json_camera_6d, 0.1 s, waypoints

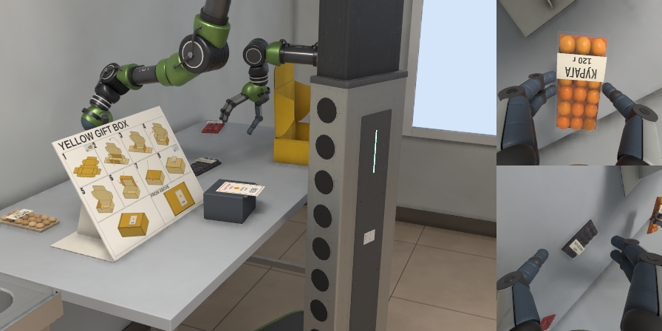R -34 -135 1922, -50 86 12, -73 -35 -58, 94, tips 0 -56 146, 12 54 147, -12 55 147. L -433 -24 1763, 8 98 15, -89 14 -44, 65, tips 0 42 145, 12 -40 147, -12 -40 147. Base. Camera 632, 0 -95 -31
{"right": {"position": [-0.034, -0.135, 1.922], "rotation": [0.462, 0.377, -0.803, -0.734, -0.346, -0.585], "gripper": 0.094, "thumb": [0.000, -0.056, 0.146], "index": [0.012, 0.054, 0.147], "middle": [-0.012, 0.055, 0.147]}, "left": {"position": [-0.433, -0.024, 1.763], "rotation": [0.451, 0.102, -0.886, -0.889, 0.139, -0.437], "gripper": 0.065, "thumb": [0.000, 0.042, 0.145], "index": [0.012, -0.040, 0.147], "middle": [-0.012, -0.040, 0.147]}, "base": [0.000, 0.000, 0.000]}

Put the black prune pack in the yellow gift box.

{"right": {"position": [-0.064, -0.122, 1.931], "rotation": [0.842, 0.343, -0.417, -0.403, -0.116, -0.908], "gripper": 0.094, "thumb": [0.000, -0.055, 0.145], "index": [0.012, 0.054, 0.147], "middle": [-0.012, 0.055, 0.147]}, "left": {"position": [-0.408, -0.043, 1.789], "rotation": [0.615, 0.121, -0.779, -0.785, 0.188, -0.591], "gripper": 0.050, "thumb": [0.000, 0.028, 0.143], "index": [0.012, -0.028, 0.146], "middle": [-0.012, -0.028, 0.145]}, "base": [0.000, 0.000, 0.000]}
